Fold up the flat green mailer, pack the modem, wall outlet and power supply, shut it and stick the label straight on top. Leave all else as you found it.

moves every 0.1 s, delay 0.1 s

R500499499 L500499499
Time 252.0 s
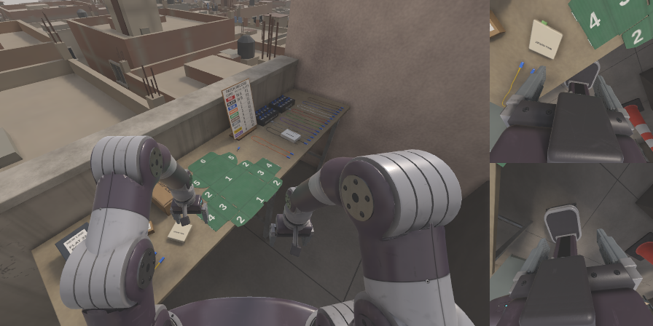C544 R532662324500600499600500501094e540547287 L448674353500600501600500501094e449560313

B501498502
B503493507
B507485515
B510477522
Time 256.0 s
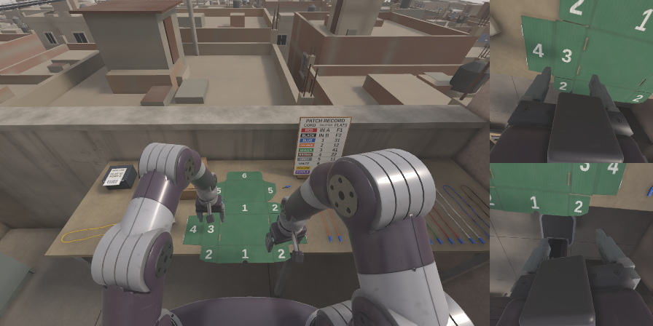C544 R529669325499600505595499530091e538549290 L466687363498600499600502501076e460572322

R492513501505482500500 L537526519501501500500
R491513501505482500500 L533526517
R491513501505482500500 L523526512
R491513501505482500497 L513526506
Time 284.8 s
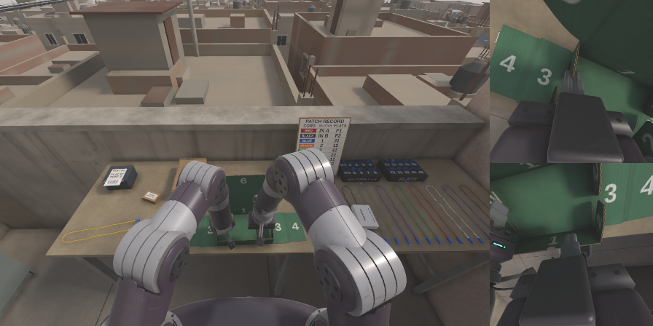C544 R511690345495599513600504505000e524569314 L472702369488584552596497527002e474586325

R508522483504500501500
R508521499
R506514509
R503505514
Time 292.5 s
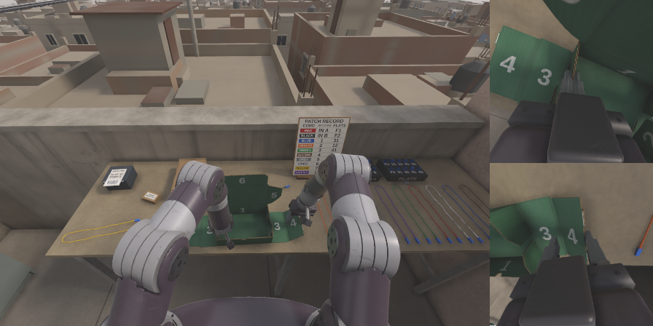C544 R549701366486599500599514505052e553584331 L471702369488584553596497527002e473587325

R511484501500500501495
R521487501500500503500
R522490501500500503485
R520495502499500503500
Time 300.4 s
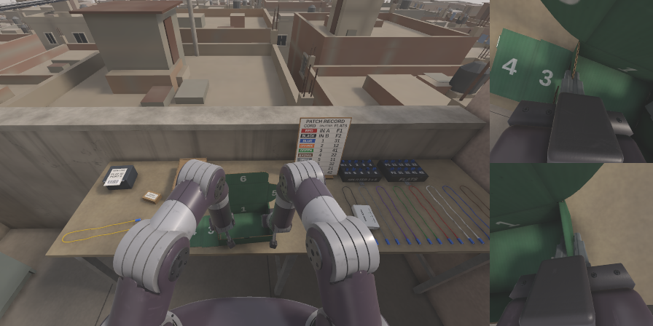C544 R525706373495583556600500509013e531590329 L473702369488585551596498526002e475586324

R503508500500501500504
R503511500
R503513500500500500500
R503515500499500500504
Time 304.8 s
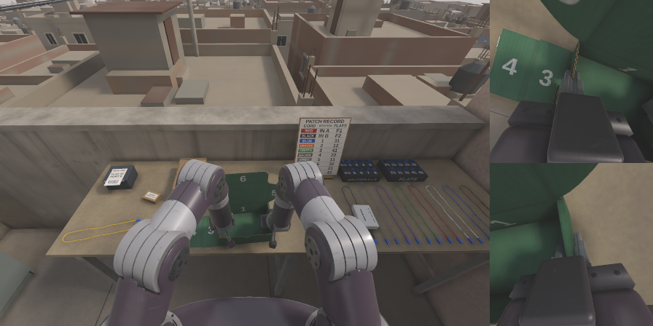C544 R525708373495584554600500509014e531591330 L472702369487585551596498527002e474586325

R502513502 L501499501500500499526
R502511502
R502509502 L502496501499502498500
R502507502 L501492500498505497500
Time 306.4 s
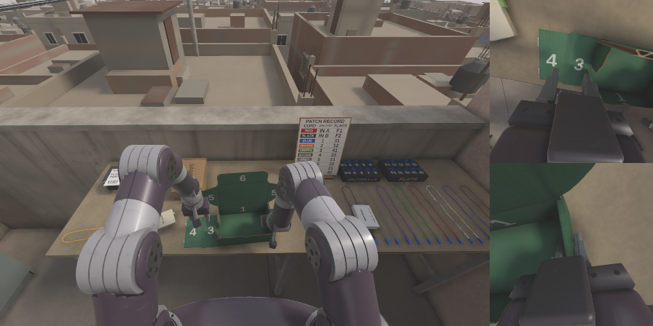C544 R525708372495584554600500509014e531591329 L451688362505600506599495509046e449572322

L472529496498499498500
L481526497
L490524498
L496522499
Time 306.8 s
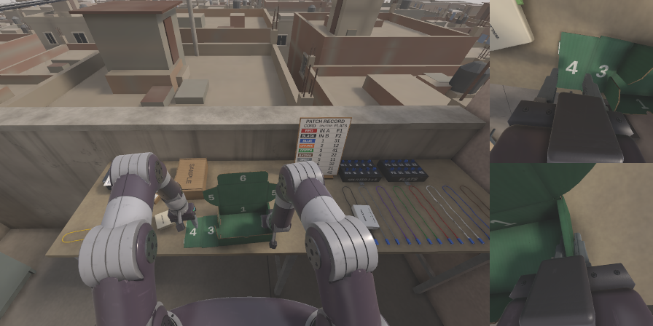C544 R525708372495584554600500509014e531591329 L438700361509600500599491510049e439583327

L500519500500500502500
L502516500
L502509500
L502503500501500501500
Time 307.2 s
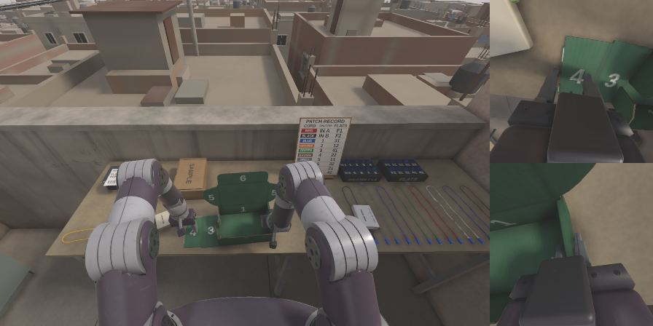C544 R525708372495584554600500509014e531591329 L437709361507600500599493510049e439590330

hold
L501499500
L500499500
hold
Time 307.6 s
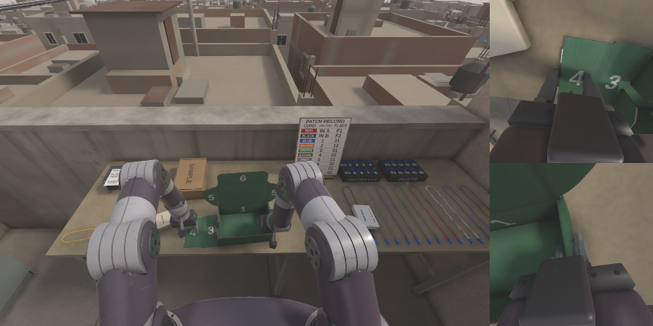C544 R525708372495584554600500509014e531591329 L438709361507600500599493509049e439590330

L500500500500500501500
L501501500499500502500
L501502500
L501501500500500501500
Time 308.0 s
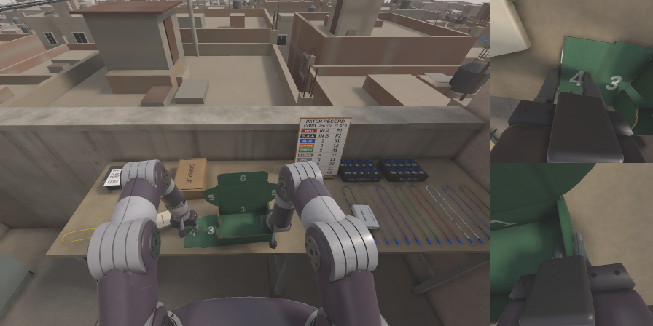C544 R525708372495584554600500509014e531591329 L438710361505600500599495510050e439590330

hold
hold
R502508501 L503500500
R503510501 L506499501
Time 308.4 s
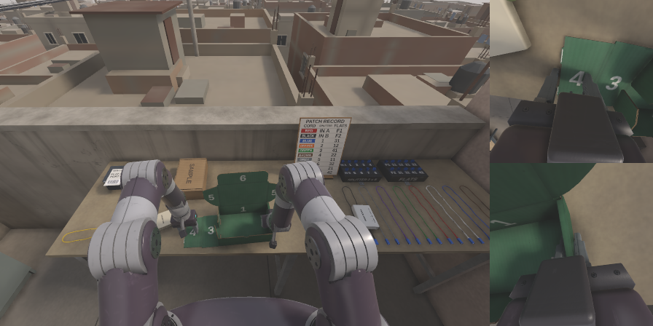C544 R525708372495584554600500509014e531591329 L438710361505600500599495510049e440590330

L508499501500500498500
L508499502500500497500
L507499502
L506498501
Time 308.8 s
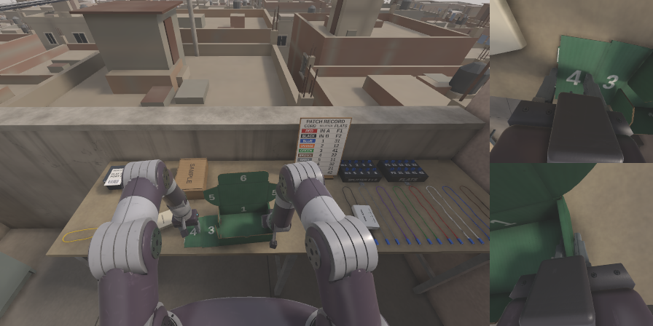C544 R526708373495584554600500509014e532591330 L440709361507600500599493510053e441590331

R502510501 L507492501
L509486501500500498507
L513480501500500497500
L518477501500500496500
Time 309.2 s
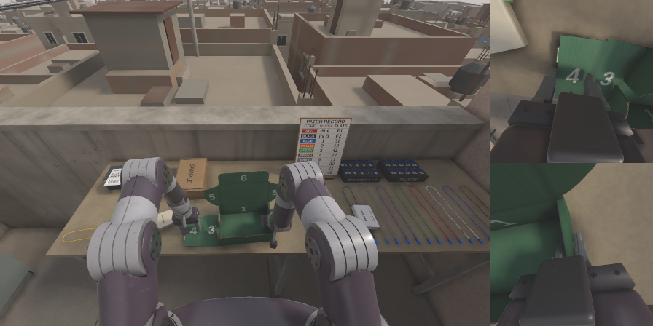C544 R526708373495584554600500508014e532591330 L441705362506600500599494510055e442588330

L525478502
L531482502
L531489502
L520492503
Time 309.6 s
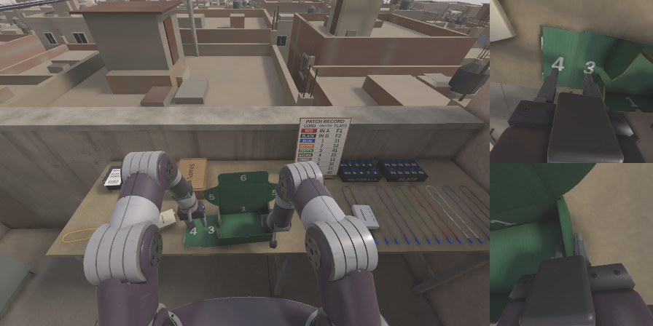C544 R525708373495584554600500508014e531591330 L450696362509600500599491510050e446580327

L504494501500500498500
L490494499500500498500
L478493498500500497500
L472492498500500497494
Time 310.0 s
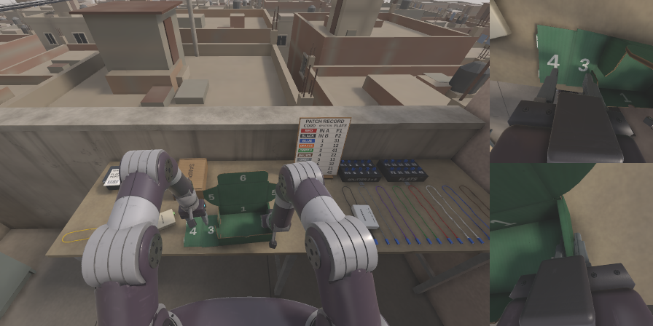C544 R525708373495584554600500508014e531591330 L449694362511599500599489509050e447578326

L473494498501500497500
L478497498500500497479
L481500499500500497500
L482502499500500497484
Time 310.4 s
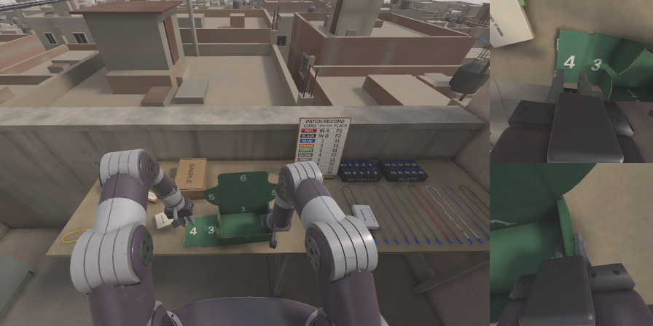C544 R525708373495584553600500508014e531591330 L438692361516599501598484509029e438577324

L482503498500500497500
L483503499500500497487
L485507499500500496500
L487513499501500496500
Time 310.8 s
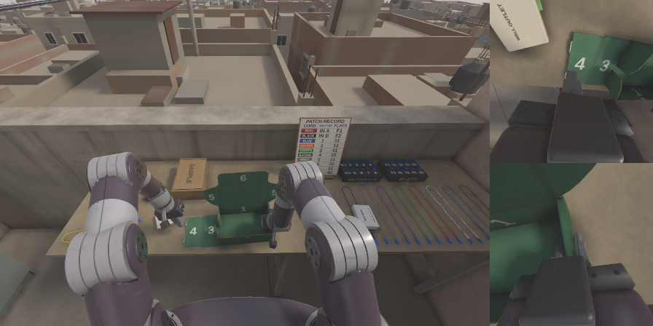C544 R525708372495584553600500508014e531591330 L431693360521598501597479509000e431579323

L492519499501500496500
L498525499501500497500
L502527500500500497500
L505526500500500497500
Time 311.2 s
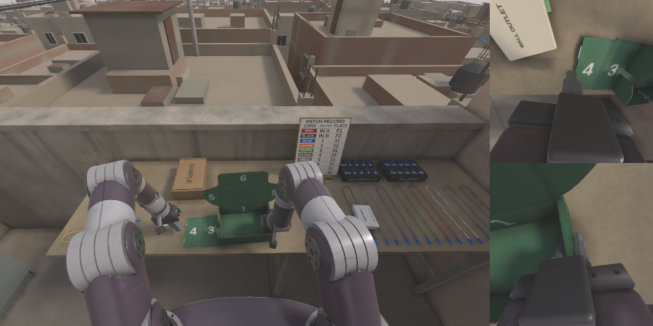C544 R525708372495584553600500509014e531591329 L428702360527596502596473509000e426586325

L510517501501500497500
L513508501501500497500
L510502501
hold
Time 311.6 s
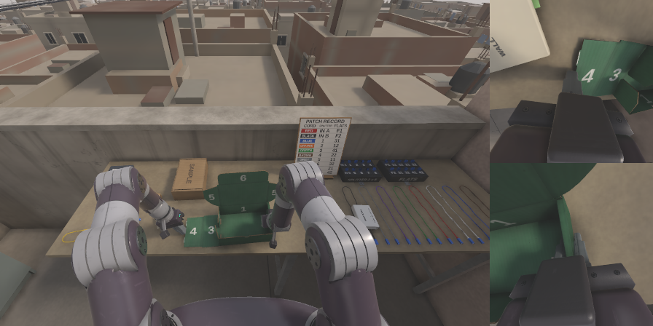C544 R525708373495584553600500509014e531591330 L431708360531595502595469509000e425594327

hold
L501499500
L502499500500499501527
L505496501500499502500
L509494501499500504538
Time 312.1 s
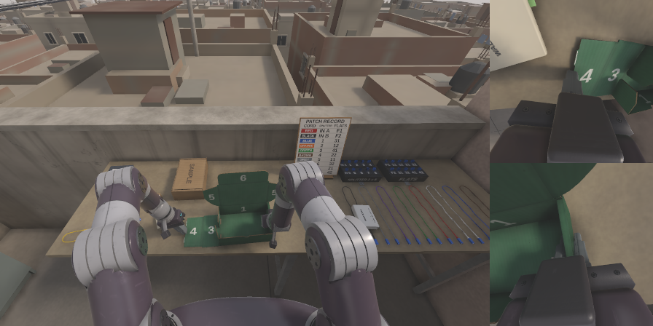C544 R525708373495584553600500509014e531591330 L432708360531595503595469509012e426594327

L511494502499501506500
L511497502499500507500
L510503501499500507500
L509507502500500506500
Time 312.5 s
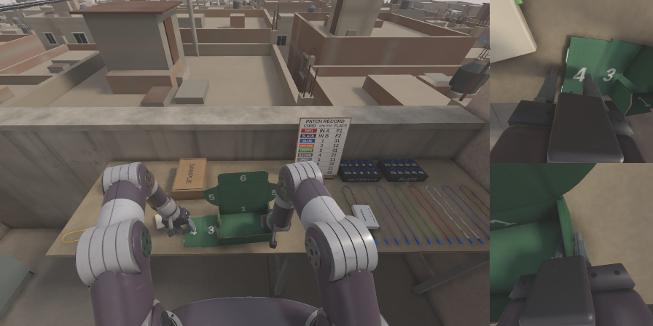C544 R525708373495584553600500509014e531591330 L436706361523597502597477509050e431590328

L511505501500500504500
L512501501
L509497501500500498500
L508494501500500495500
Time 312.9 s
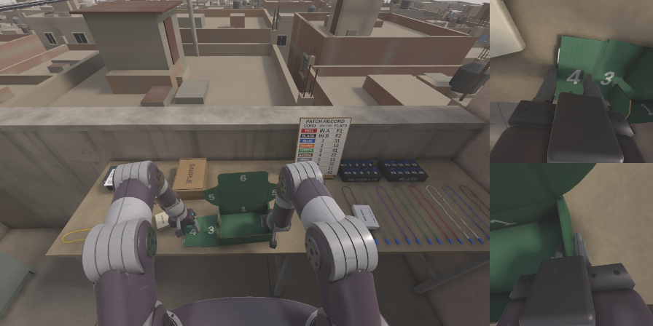C544 R525708372495584553600500509014e531591330 L440708361517599502598483509053e436590329

L509489501500500492500
L511485501501500490500
L512485501501500491505
L513487501500500492500
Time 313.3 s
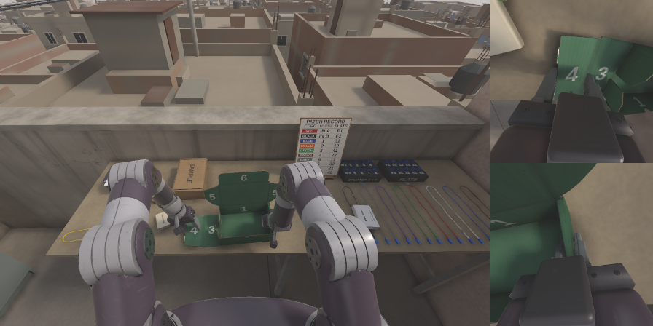C544 R526708373495585553600500508014e532591330 L441704362524597502597476509054e435588328

Re498512501 L510493501e498496501
hold
L501500501500500499510
hold
